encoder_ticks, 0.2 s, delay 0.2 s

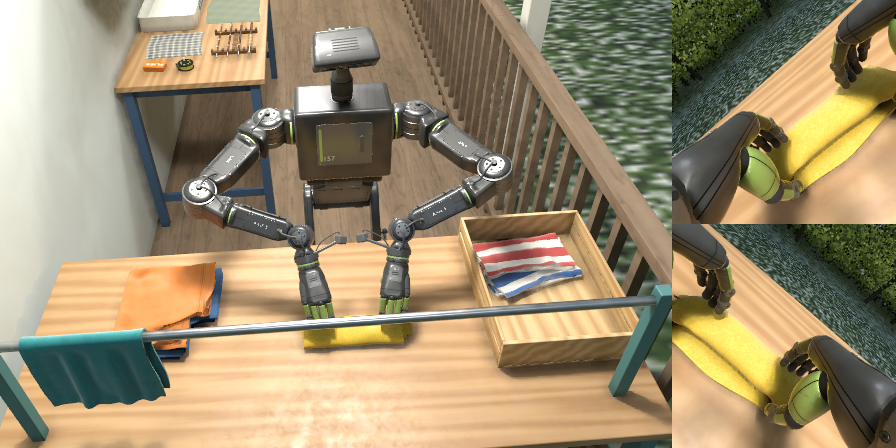R joints 81 39 -99 108 37 -58 78, 522 -84 858, 8 10 -99, 98 18 10, 55, tips 15 12 124, 21 82 125, 4 82 125, -12 82 122, -27 84 109. L joints 88 36 -109 109 38 -56 86, 519 76 858, 7 -9 -99, -98 18 -9, 55, tips 15 -11 125, 21 -82 125, 4 -82 125, -13 -82 122, -28 -84 109. Torso joints 392. Base. Camera 1586 -81 2119, -75 2 -66, 6 100 -3
2965,2488,923,3281,2470,1385,2936,55,15,12,124,21,82,125,4,82,125,-12,82,122,-27,84,109,3053,2456,812,3284,2478,1415,3025,55,15,-11,125,21,-82,125,4,-82,125,-13,-82,122,-28,-84,109,392,0,0,2048

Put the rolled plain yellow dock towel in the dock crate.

3035,2422,924,3089,2756,1426,2736,55,15,11,124,21,81,125,4,82,125,-12,82,122,-27,84,109,3105,2393,824,3086,2793,1472,2785,56,15,-12,125,21,-82,125,4,-82,125,-12,-82,122,-28,-84,109,391,0,0,2048
